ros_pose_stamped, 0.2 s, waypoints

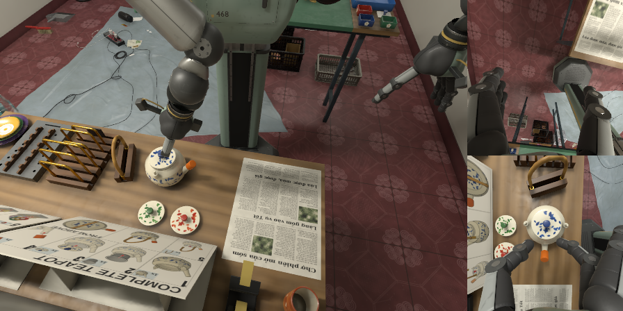R 467 -183 980, -7 -39 -92, -100 6 5, 37, tips 0 -28 145, 23 103 129, 0 27 146, -23 100 132. L 383 426 1091, 0 0 -100, 0 -100 0, 126, tips 0 76 145, 23 -74 147, 0 -74 147, -23 -74 147. Base. Camera 867 15 1506, -57 -3 -82, -5 100 0
right_pose: {position: {x: 0.4668, y: -0.1830, z: 0.9800}, orientation: {x: 0.674, y: -0.710, z: 0.119, w: 0.165}}
right_gripper: {position: 0.0370}
right_thumb: {thumb_x: 0.0000, thumb_y: -0.0281, thumb_z: 0.1451}
right_index: {index_x: 0.0230, index_y: 0.1026, index_z: 0.1292}
right_middle: {middle_x: 0.0000, middle_y: 0.0266, middle_z: 0.1465}
right_ring: {ring_x: -0.0230, ring_y: 0.0996, ring_z: 0.1319}
left_pose: {position: {x: 0.3833, y: 0.4257, z: 1.0909}, orientation: {x: 1.000, y: 0.000, z: -0.001, w: 0.001}}
left_gripper: {position: 0.1261}
left_thumb: {thumb_x: 0.0000, thumb_y: 0.0757, thumb_z: 0.1449}
left_index: {index_x: 0.0230, index_y: -0.0740, index_z: 0.1466}
left_middle: {middle_x: 0.0000, middle_y: -0.0740, middle_z: 0.1466}
left_ring: {ring_x: -0.0230, ring_y: -0.0740, ring_z: 0.1466}
base: {forward: 0.0000, left: 0.0000, turn_left: 0.000}

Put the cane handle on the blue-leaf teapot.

right_pose: {position: {x: 0.4611, y: -0.2160, z: 0.9938}, orientation: {x: 0.588, y: -0.791, z: 0.113, w: 0.127}}
right_gripper: {position: 0.0376}
right_thumb: {thumb_x: 0.0000, thumb_y: -0.0283, thumb_z: 0.1450}
right_index: {index_x: 0.0230, index_y: 0.1025, index_z: 0.1293}
right_middle: {middle_x: 0.0000, middle_y: 0.0276, middle_z: 0.1464}
right_ring: {ring_x: -0.0230, ring_y: 0.1032, ring_z: 0.1284}
left_pose: {position: {x: 0.3831, y: 0.4261, z: 1.0909}, orientation: {x: 1.000, y: 0.000, z: -0.001, w: 0.000}}
